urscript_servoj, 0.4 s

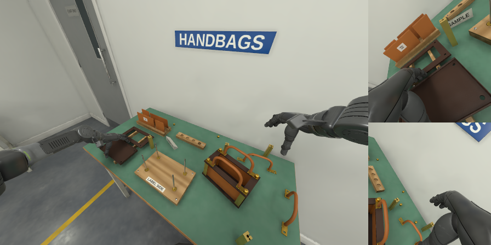R joints 121 80 -101 131 -112 71 -125, 423 -305 1104, 17 0 -98, 98 0 17, 96, tips 15 -12 123, 21 106 124, 4 106 125, -13 107 122, -28 104 102. L joints 78 59 -98 64 118 -38 -42, 565 423 835, 0 -1 -100, -86 51 0, 96, tips 15 23 117, 21 -117 118, 4 -117 119, -12 -117 115, -28 -114 95. Torso joints 306. Base. Camera 95 4 1410, 79 4 -61, 4 -100 0
servoj([2.1198, 1.3989, -1.7667, 2.2867, -1.9474, 1.2388, -2.1864]) # right
rq_move(0) # right
set_thumb([0.015, -0.012, 0.123]) # right
set_index([0.021, 0.106, 0.124]) # right
set_middle([0.004, 0.106, 0.125]) # right
set_ring([-0.013, 0.107, 0.122]) # right
set_little([-0.028, 0.104, 0.102]) # right
servoj([1.3586, 1.0262, -1.7087, 1.1085, 2.0588, -0.6588, -0.7249]) # left
rq_move(0) # left
set_thumb([0.015, 0.023, 0.117]) # left
set_index([0.021, -0.117, 0.118]) # left
set_middle([0.004, -0.117, 0.119]) # left
set_ring([-0.012, -0.117, 0.115]) # left
set_little([-0.028, -0.114, 0.095]) # left
set_torso([0.306])
set_base([0.000, 0.000, 0.0000])

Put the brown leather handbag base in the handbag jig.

servoj([1.3507, 1.0237, -1.7049, 1.1033, 2.0611, -0.6537, -0.7314]) # left
set_thumb([0.015, 0.018, 0.120]) # left
set_index([0.021, -0.109, 0.123]) # left
set_middle([0.004, -0.112, 0.123]) # left
set_ring([-0.012, -0.112, 0.118]) # left
set_little([-0.028, -0.109, 0.099]) # left
